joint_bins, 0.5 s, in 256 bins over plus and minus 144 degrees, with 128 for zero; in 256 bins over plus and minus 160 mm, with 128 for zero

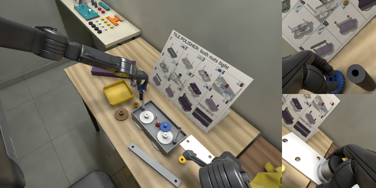R joints 34 62 -66 112 23 -52 65, 472 -262 197, -1 2 -100, 100 0 -1, 50, tips 13 8 105, 20 71 106, 5 71 105, -8 36 47, -18 35 42. L joints 40 26 -72 47 27 -23 46, 583 234 30, 0 0 -100, -100 6 0, 10, tips 13 -27 104, 20 -48 106, 5 -51 105, -9 -34 56, -18 -33 50. Torso joints 941. Base. Camera 213 -239 724, 38 49 -79, 80 -60 0

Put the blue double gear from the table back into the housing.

128 128 128 128 128 128 128 112 128 128 128 128 128 128 128 128 128 128 128 128 128 128 128 128 134 130 140 127 121 130 0 128 127 128 127 130 126 128 130 127 128 128 125 128 128 125 128 128 128 128
